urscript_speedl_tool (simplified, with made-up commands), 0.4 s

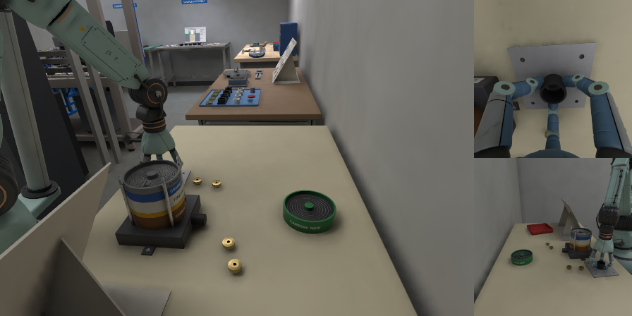R -235 407 669, -1 100 -1, 61 1 79, 34, tips 0 -25 145, 23 12 146, -20 12 145. Base. Camera 431, -2 47 88, 100 5 0

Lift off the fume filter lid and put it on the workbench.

speedl(in_tool([0.000, 0.000, -0.001, 0.00, 0.00, 0.00]), a=5)
rq_move(198)
set_thumb([0.000, -0.046, 0.019])
set_index([0.062, 0.038, 0.035])
set_middle([-0.054, 0.030, 0.029])
set_base([0.000, 0.000, 0.000])
